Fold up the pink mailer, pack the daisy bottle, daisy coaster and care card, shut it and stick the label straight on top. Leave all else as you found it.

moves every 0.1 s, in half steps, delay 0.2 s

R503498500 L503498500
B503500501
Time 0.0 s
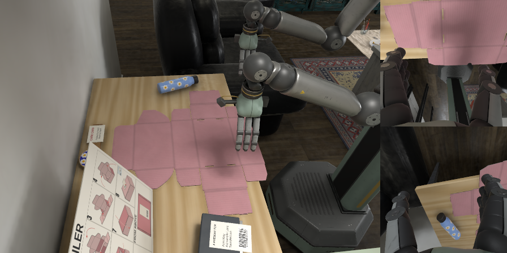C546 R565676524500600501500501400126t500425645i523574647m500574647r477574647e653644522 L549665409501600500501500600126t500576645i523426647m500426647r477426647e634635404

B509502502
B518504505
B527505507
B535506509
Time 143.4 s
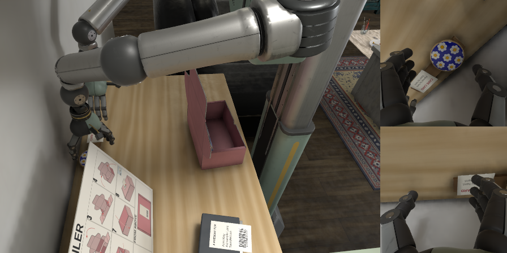C546 R417692463496600499513500401097t500442645i523557647m500557647r477557647e462583513 L422691410500600500426500433108t500564645i523438647m500438647r477439647e474579372

hold
hold
L496530499
L489560497
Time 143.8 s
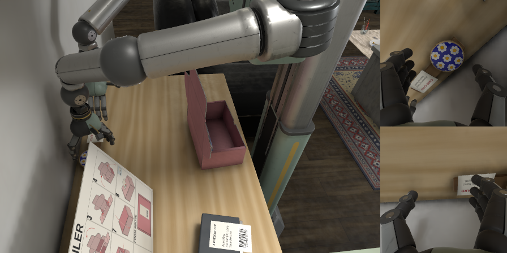C546 R417692463496600499513500401097t500442645i523557647m500557647r477557647e462583513 L423691409500600500426500433108t500564645i523438647m500438647r477439647e474579372

L493560499
L497540500
L503526500
L504516499
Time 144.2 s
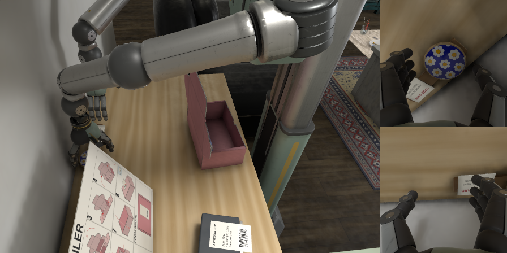C546 R417692463496600499513500401097t500442645i523557647m500557647r477557647e462583513 L421701409500600500426500433108t500564645i523438647m500438647r477439647e475587379

L504508499
hold
hold
hold
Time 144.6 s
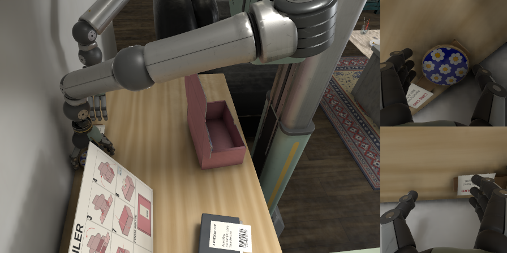C546 R417692463496600499513500401097t500442645i523557647m500557647r477557647e462583513 L420706409500600500426500433108t500564645i523438647m500438647r477439647e476590382

hold
hold
L506496497
hold
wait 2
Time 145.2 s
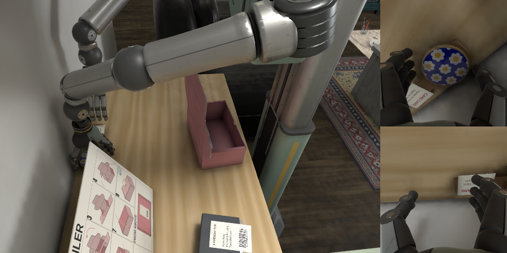C546 R417692463496600499513500401097t500442645i523557647m500557647r477557647e462583513 L421706409500600500426500433108t500564645i523438647m500438647r477439647e476590382

Lt500496500i500503500m500503500r500503500
Lt500493500i500507500m500506500r500507500
Lt500490500i500510500m500509500r500510500
Lt500490500i500511500m500511500r500511500
Li500512500m500511500r500511500
Lt500494500i500505500m500510500r500505500
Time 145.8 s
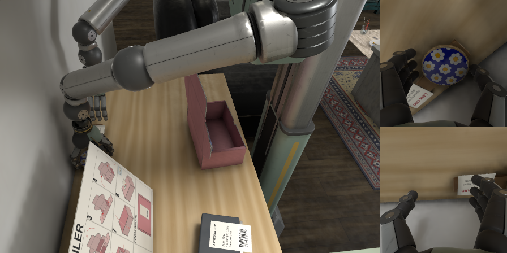C546 R417692463496600499513500401097t500442645i523557647m500557647r477557647e462583513 L421706409500600500426500433095t500557645i523446647m500445647r477446647e476590382

Lt500501500i500505500m500499500r500505500
Lt500502500i500501500m500501500r500501500
Lt500496500i500503500m500503500r500503500
Lt500489500i500505500m500507500r500505500
Lr500506500
Lt500485500i500509500m500512500r500511500
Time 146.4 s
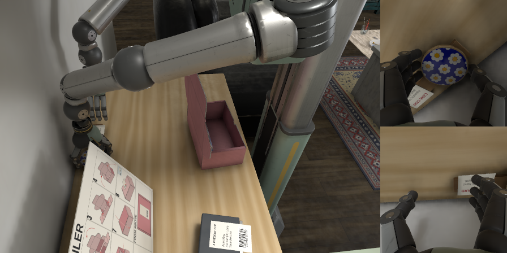C546 R417692463496600499513500401097t500442645i523557647m500557647r477557647e462583513 L421706409500600500426500433087t500555645i523454647m500451647r477453647e476590382

Lr500512500
Lm500513499r500512499
hold
Lm500511499
hold
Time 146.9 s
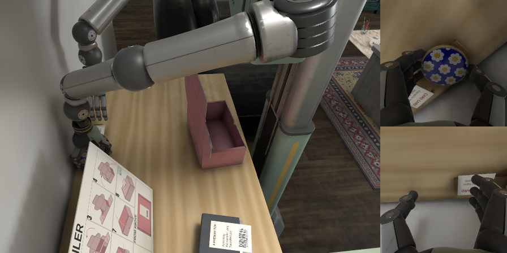C546 R417692463496600499513500401097t500442645i523557647m500557647r477557647e462583513 L421706409500600500426500433083t500554645i523459647m500452647r477455647e476590382

hold
L504494499i500503500m500509500r500509500
L504484499
L510466499
L523444497
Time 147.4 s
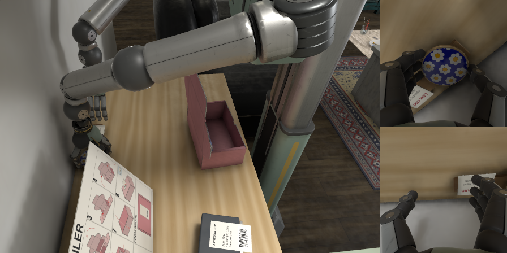C546 R417692463496600499513500401097t500442645i523557647m500557647r477557647e462583513 L421705409500600500426500433083t500554645i523460647m500453646r477456647e476590382

L542438494
L565444489
R503498486 L579450486e506462426
R503498460 L583454484e508464435
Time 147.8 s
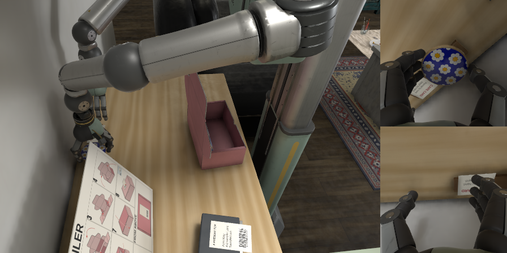C546 R417692463496600499513500401097t500442645i523557647m500557647r477557647e462583513 L424697409499600500426499433083t500554645i523460647m500453647r477455647e474582370

R501498442 L583456484
R501498436 L582456483
R501498436500498500500 L582456483
R501498439 L582456486
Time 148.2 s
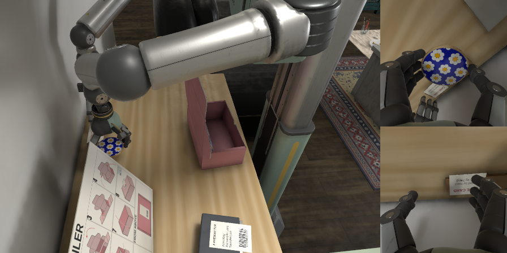C546 R417692456496600499513500401097t500442645i523557647m500557647r477557647e461584506 L442685406499600500426499433083t500554645i523460647m500453647r477455647e477574353

R503498455 L564466490
R503498480 L531484494
R501498499
hold
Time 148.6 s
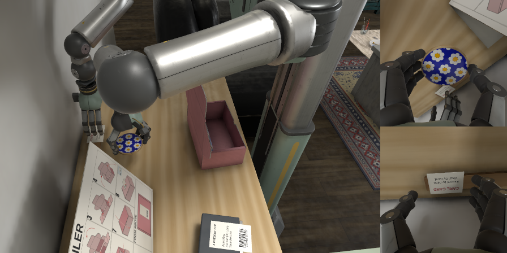C546 R417692443496600499514500401097t500442645i523557647m500557647r477557647e462585494 L459676403499600500426500433083t500554645i523460647m500453647r477455647e481570342

hold
hold
hold
R506496500 L503498503
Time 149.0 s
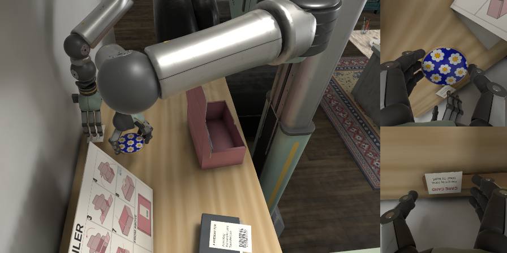C546 R417692443496600499513500401097t500442645i523557647m500557647r477557647e462585493 L459676403500600500426500433083t500554645i523460647m500453647r477455647e481569342

R504496501
hold
hold
hold
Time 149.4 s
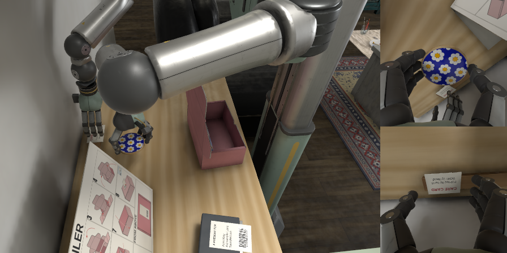C546 R417692442496600499514500401097t500442645i523557647m500557647r477557647e462585494 L459676403500600500426500433083t500554645i523460647m500453647r477455647e481569342

R497526500500502500500t500504500i500499500m500499500r500499500 L501498501
R492552500t500507500i500496500m500496500r500496500
R492552500t500506500r500492500
R494536500500500500500t500503500i500496500m500496500r500496500
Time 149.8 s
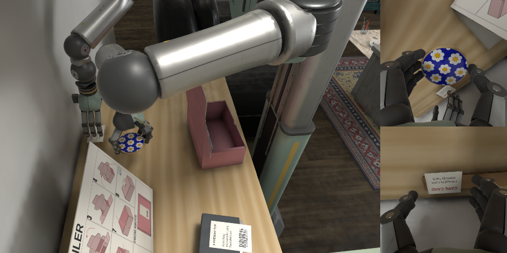C546 R416694443496600499513500401097t500442645i523557647m500557647r477557647e462587492 L459676403500600500426500433083t500554645i523460647m500453647r477455647e481569342

R501524501i500496500m500496500r500496500
R503512503i500495500m500496500r500496500
R504504501t500502500m500496500
R504500501t500503500r500498500
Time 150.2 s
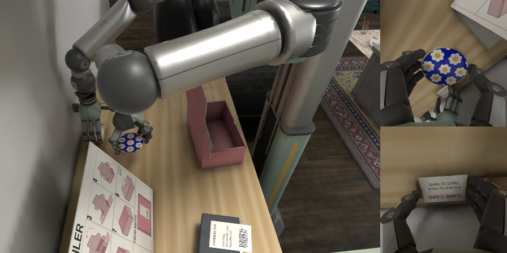C546 R415703442497600499512500401087t500447645i523552647m500552647r477551647e465593485 L459676403500600500426500433083t500554645i523460647m500453647r477455647e481569342

Rt500501500i500499500m500499500 Lt500484500i500504499m500510500
Rt500507500i500496500m500496500r500496500
Rt500507500i500495500m500495500
Rt500507500r500496500
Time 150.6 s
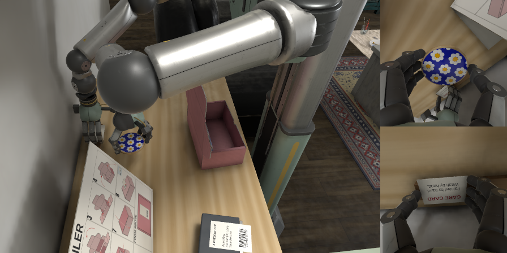C546 R415704442496600499513500401083t500449645i523549647m500550647r477548647e466593484 L459676403500600500426500433083t500554645i523460647m500453647r477455647e481569342

Rt500504500m500496500r500497500
Rt500505500i500496500m500496500r500497500
Rt500505500i500495500m500496500r500496500
Rt500507500i500494500m500495500r500496500
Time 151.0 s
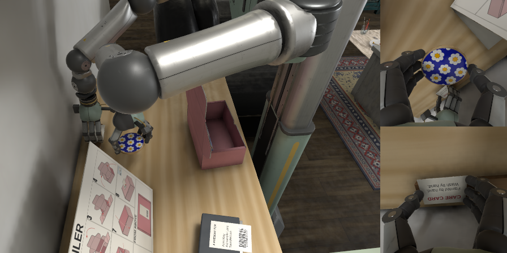C546 R415704442496600499512500401074t500454645i523546647m500546647r477545647e465593485 L459676403500600500426500433083t500554645i523460646m500452647r477455647e481569342

R503502503t500507500i500493500m500494500r500495500
Rt500508499i500492500m500494500r500493499
R503500503
hold
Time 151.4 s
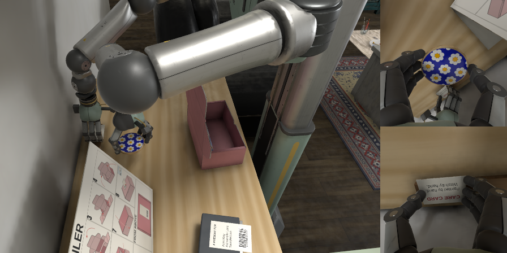C546 R415704442496600499512500401067t500457645i523543646m500542647r477542647e466593484 L459676403500600500426500433083t500554645i523460646m500452647r477455647e481569342

hold
R504492504 L524494496500494500500
R504480504 L548490489500490500500
R504466501 L555488484500488500500
R507456504 L555488484500488500500
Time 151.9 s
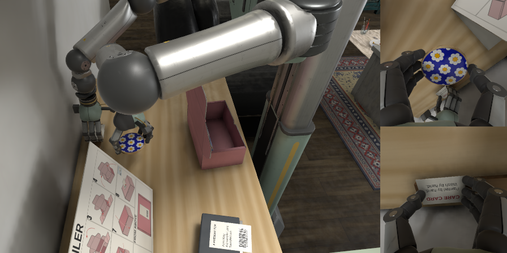C546 R415703442497600499512500401066t500457645i523541647m500541647r477541647e465593485 L461676403500600500427500431083t500554645i523460646m500452647r477455647e482569341

R520450528 L552488482500486500500e514494477
R537448554 L549488476500486500500
R545450568 L544488473500488500500
R550454572 L541490465499488499500
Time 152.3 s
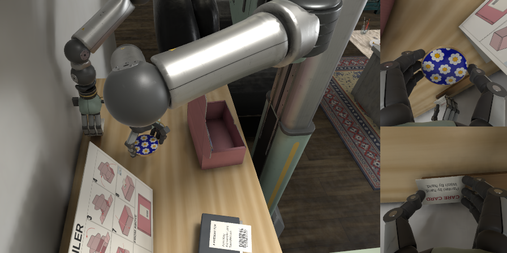C546 R417695445496600500513500401066t500457645i523540647m500541647r477541647e462588494 L473673398500600500434500425083t500554645i523460646m500452647r477455647e485569335

R551462576501498499500 L535492456499488499500
R552470578501496499500 L530492450500488500500
R551476579501496499500e521478586 L523492449500490500500
R551480582499496499500e527478586 L518494448500490500500
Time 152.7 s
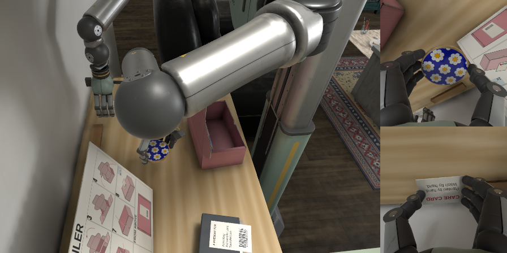C546 R427685461496600500513500401066t500457645i523540647m500541647r477541647e463582518 L481671391500600500442500419083t500554645i523460646m500452647r477455647e492568326

R552482583499496499500 L517494449500490500500
R552482583501496499500 L516492450500490500500
R550482583501494499500 L514494449500490500500
R551482585501494499500 L516494445499488499500
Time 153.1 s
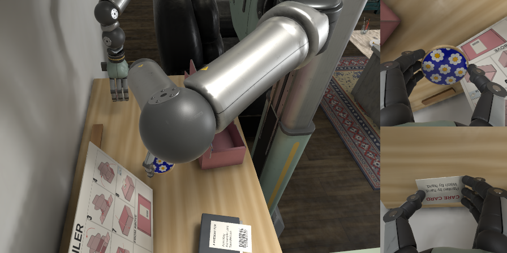C546 R438681478496600499516500401066t500457645i523540647m500541647r477541647e469577538 L486670379500600500449500414083t500554645i523460646m500452647r477455647e502567316

R551482582500496500500 L516494448499490499500e545488469
R551482582500496500500 L517494449499490501500
R552482583501496499500 L516494448499490501500
R548484576501496499500e561480555 L514494452500490500500
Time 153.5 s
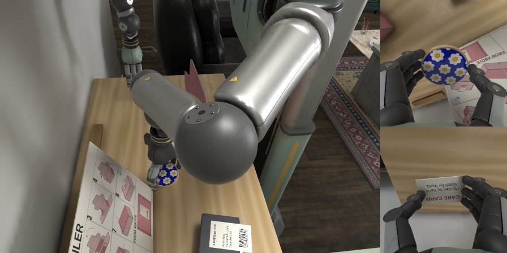C546 R449677497496600500520500402066t500457645i523540647m500541647r477541647e481574556 L489669368501600500456500410083t500554645i523460646m500452647r477455647e514565307

R530490547e538486532 L508496469
Re508492508
R500500500
hold
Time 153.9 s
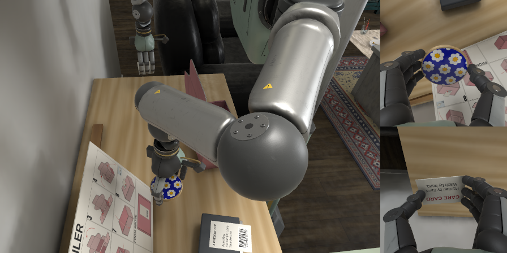C546 R458674512496600500522501403066t500457645i523540647m500541647r477541647e494570569 L492668358500600500462500408083t500554645i523460646m500452647r477455647e525564302

hold
hold
B497500501
B488499503
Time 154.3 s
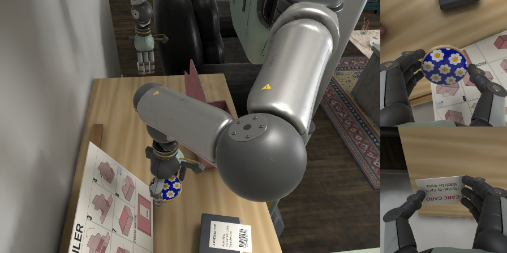C546 R458674512497600500523501403066t500457645i523540647m500541647r477541647e493570568 L491668358500600500461500408083t500554645i523460646m500452647r477455647e524564302

B476498506
B464496508
B453495510
B445495513
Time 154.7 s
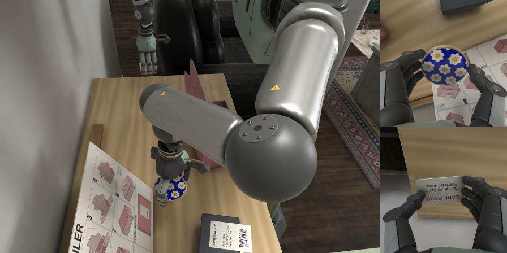C546 R460674512497600500523501403066t500457645i523540647m500541647r477541647e497570569 L494669358501600500462500407083t500554645i523460646m500452647r477455647e531564302

B440495514
B439494514
B440494514
B443494514
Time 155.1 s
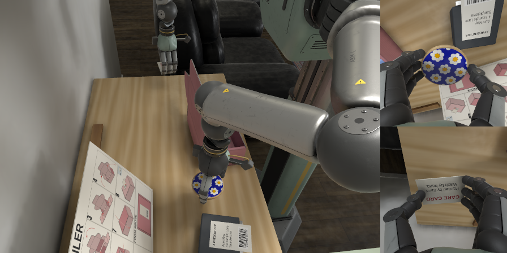C546 R484674513497600500527501404066t500457645i523540647m500541647r477541647e516570571 L524668361500600500466500406083t500554645i523460646m500452647r477455647e559564306

B449495512
B457496510
B467497508
B480498505
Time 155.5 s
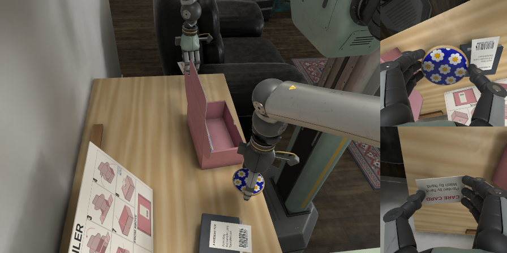C546 R505674515497600500531501405066t500457645i523540647m500541647r477541647e535570574 L552668364500600500470500405083t500554645i523460646m500452647r477455647e589564311

hold
hold
hold
hold
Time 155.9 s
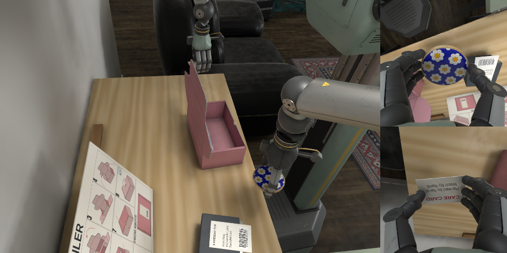C546 R514674516496600500533501405066t500457645i523540647m500541647r477541647e542570575 L564668366500600500471500404083t500554645i523460646m500452647r477455647e601564314

hold
hold
hold
hold
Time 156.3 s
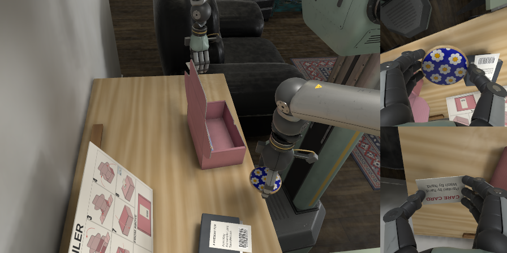C546 R512674515497600500532501405066t500457645i523540647m500541647r477541647e542570576 L562668366500600500471500404083t500554645i523460646m500452647r477455647e601564313

hold
hold
L489502540500490500500
L479506581500480500500
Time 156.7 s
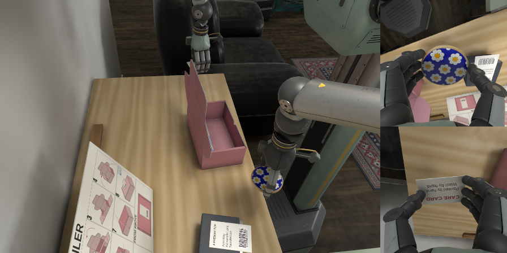C546 R513674516497600500532501405066t500457645i523540647m500541647r477541647e542570576 L562668366500600500471500404083t500554645i523460646m500452647r477455647e601564314

L472510596500478500500
L469510596500476500500e394514561
L470510592500476500500e401512568
L470510592500476500500
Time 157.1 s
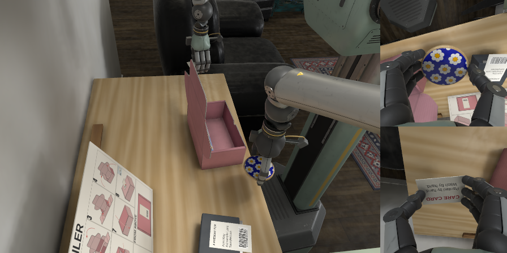C546 R513674516497600500532501405066t500457645i523540647m500541647r477541647e542570576 L559669377500600500481500402083t500554645i523460646m500452647r477455647e585566320

L472512593501476501500
L470514592501476501500
L470516589501478501500
L468518589501478501500
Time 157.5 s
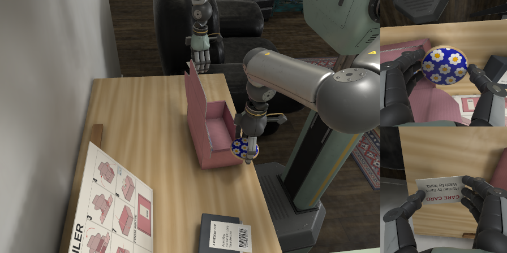C546 R513674516497600500532501405066t500457645i523540647m500541647r477541647e542570576 L550673400500600500501500400083t500554645i523460646m500452647r477455647e564570336

L469520591500480500500e448524589
L469520591500486500500e448504598
L469520588501492501500e455492596
L470516581
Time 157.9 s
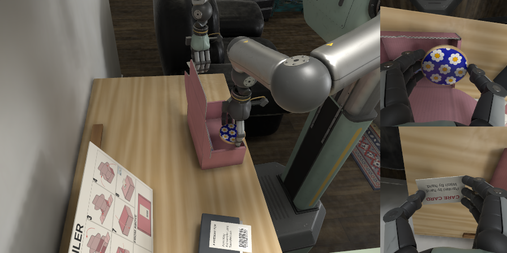C546 R513674516497600500532501405066t500457645i523540647m500541647r477541647e542570576 L542677421501600500518500402083t500554645i523460646m500452647r477455647e551576355

L483510551
hold
hold
hold
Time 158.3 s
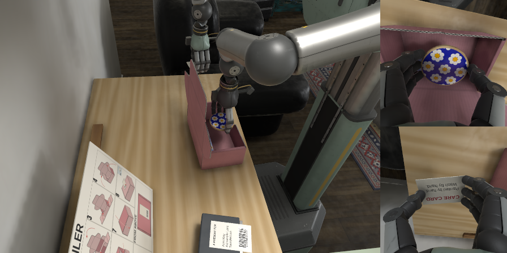C546 R513674516497600500532501405066t500457645i523540647m500541647r477541647e542570576 L536681438500600500521500402083t500554645i523460646m500452647r477455647e544577372

hold
hold
L504534501
L508570500
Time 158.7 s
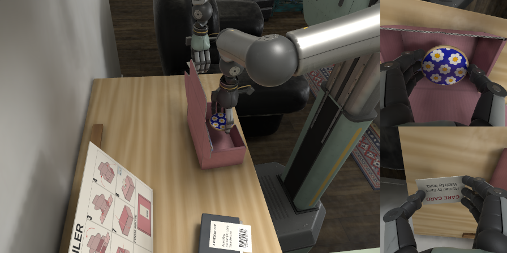C546 R513674516497600500533501405066t500457645i523540647m500541647r477541647e542570576 L536681437500600500521500402083t500554645i523460646m500452647r477455647e544577372

L508578497
L504574496
L501568499e507536518
L503558500
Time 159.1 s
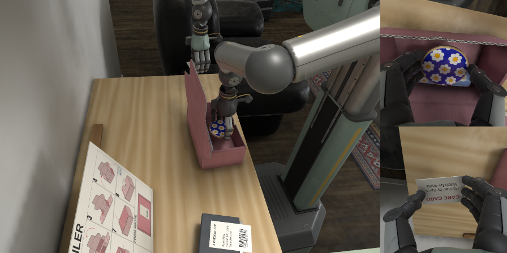C546 R513674516497600500532501405066t500457645i523540647m500541647r477541647e542570576 L537693437500600500521500402083t500554645i523460646m500452647r477455647e546585374

L503544500
L501530499
L501516499
hold
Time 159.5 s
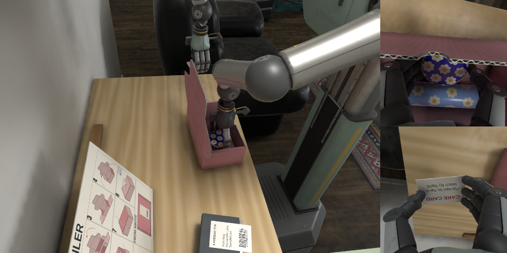C546 R513674516497600500532501405066t500457645i523540647m500541647r477541647e542570576 L537706437500600500521500402083t500554645i523460646m500452647r477455647e547592377

hold
hold
Lt500492501i500502500m500505500r500505500
Lt500499500i500501500m500500501r500500501
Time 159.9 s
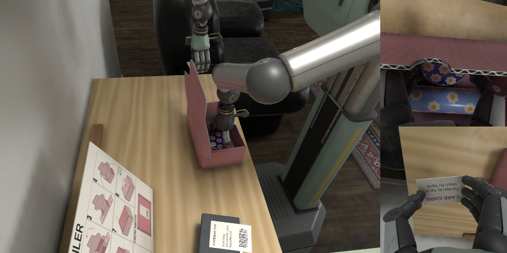C546 R513674516497600500532501405066t500457645i523540647m500541647r477541647e542570576 L537708437500600500521501402083t500554645i523460646m500452647r477455647e548593378

Lt500501500i500499500m500499500r500499500
Lr500499500
Lt500501500i500498500m500499500r500499500
L501500499i500498500m500498500r500498500
Lt500504500i500495500m500494500r500494500
Lt500506500i500489500m500491500r500488500
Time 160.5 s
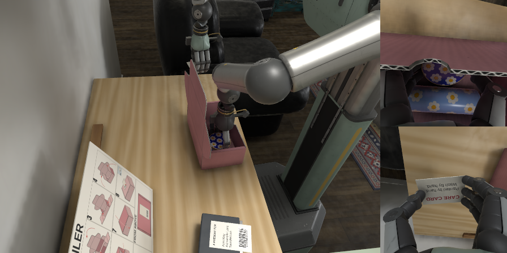C546 R513674516497600500532501405066t500457645i523540647m500541647r477541647e542570576 L537708437500600500521501402087t500556645i523458646m500451647r477454647e548593377

Lt500503500i500488500m500491499r500487499
Lt500499500m500496500r500489499
Lt500497500m500501500r500496499
Li500497500r500502500
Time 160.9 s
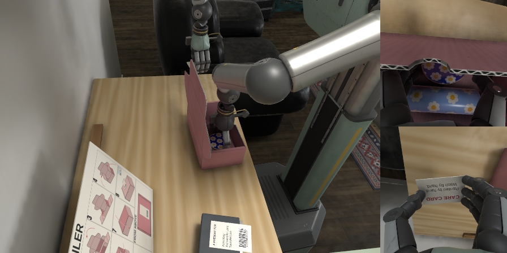C546 R513674516497600500532501405066t500457645i523540647m500541647r477541647e542570576 L537708437500600500521501402099t500560645i523448646m500443647r477444647e548593377

hold
Lm500502500
R511496477500502500500 L501480499m500502500
R527494436500504500500 L497448497m500503500r500501500
